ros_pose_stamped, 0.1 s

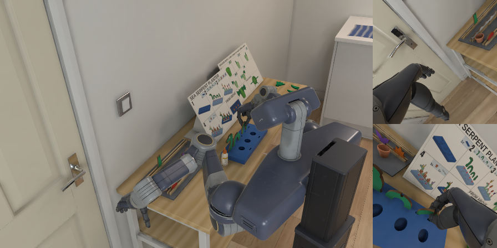R 580 -495 856, -1 1 -100, 97 25 -1, 1, tips 15 37 124, 24 53 125, 6 54 125, -10 43 56, -22 42 51. L 398 339 951, 0 0 -100, -100 0 0, 96, tips 15 12 123, 21 -106 124, 4 -106 125, -13 -107 122, -28 -104 102. Base. Camera -373 765 1891, 63 -55 -55, -69 -72 -5
right_pose: {position: {x: 0.5803, y: -0.4953, z: 0.8559}, orientation: {x: -0.612, y: -0.791, z: 0.001, w: 0.008}}
right_gripper: {position: 0.0014}
right_thumb: {thumb_x: 0.0151, thumb_y: 0.0374, thumb_z: 0.1236}
right_index: {index_x: 0.0238, index_y: 0.0534, index_z: 0.1254}
right_middle: {middle_x: 0.0059, middle_y: 0.0542, middle_z: 0.1251}
right_ring: {ring_x: -0.0100, ring_y: 0.0431, ring_z: 0.0557}
right_little: {little_x: -0.0220, little_y: 0.0418, little_z: 0.0510}
left_pose: {position: {x: 0.3983, y: 0.3395, z: 0.9506}, orientation: {x: -0.707, y: 0.707, z: 0.002, w: 0.000}}
left_gripper: {position: 0.0960}
left_thumb: {thumb_x: 0.0151, thumb_y: 0.0120, thumb_z: 0.1231}
left_index: {index_x: 0.0211, index_y: -0.1057, index_z: 0.1242}
left_middle: {middle_x: 0.0040, middle_y: -0.1062, middle_z: 0.1253}
left_ring: {ring_x: -0.0125, ring_y: -0.1069, ring_z: 0.1216}
left_little: {little_x: -0.0281, little_y: -0.1044, little_z: 0.1022}
base: {forward: 0.0000, left: 0.0000, turn_left: 0.000}

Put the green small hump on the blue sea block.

right_pose: {position: {x: 0.5796, y: -0.4948, z: 0.8478}, orientation: {x: -0.612, y: -0.791, z: 0.002, w: 0.007}}
right_gripper: {position: 0.0000}
right_thumb: {thumb_x: 0.0162, thumb_y: 0.0504, thumb_z: 0.1186}
right_index: {index_x: 0.0224, index_y: 0.0464, index_z: 0.1223}
right_middle: {middle_x: 0.0061, middle_y: 0.0485, middle_z: 0.1220}
right_ring: {ring_x: -0.0101, ring_y: 0.0433, ring_z: 0.0556}
right_little: {little_x: -0.0216, little_y: 0.0418, little_z: 0.0509}
left_pose: {position: {x: 0.3981, y: 0.3394, z: 0.9507}, orientation: {x: -0.707, y: 0.707, z: 0.001, w: 0.000}}
base: {forward: -0.0001, left: -0.0002, turn_left: 0.000}
